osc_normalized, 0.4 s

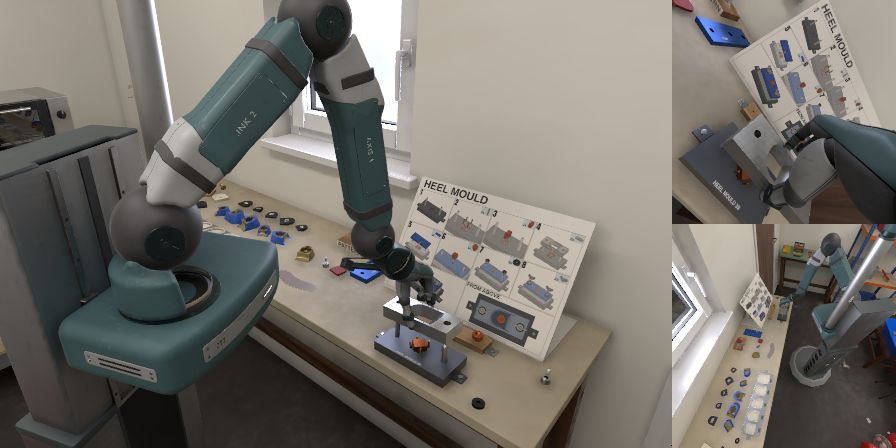R 364 344 108, 25 -10 -96, 37 93 0, 37, tips 16 11 124, 16 80 125, 6 45 63. Base. Camera 479 -449 682, -31 85 -43, 94 34 -2

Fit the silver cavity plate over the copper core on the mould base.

[0.001, 0.000, -0.126, -0.002, -0.006, 0.009, 0.55, 0.000, 0.000, 0.000, 0.000, 0.000, 0.000, 0.000, 0.000, 0.000, 0.000, 0.000, 0.000]
